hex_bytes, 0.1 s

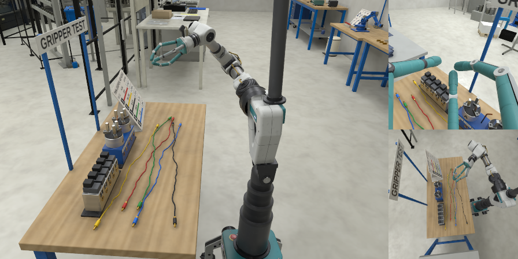R -171 379 1277, -78 28 -56, -45 36 82, 18, tips 0 -29 199, 7 4 200, -7 4 200. Base. Camera 917, 1 49 87, 100 -1 0

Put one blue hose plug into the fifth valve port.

75185297F86777F7EEE70800800800800800800800800800800800800
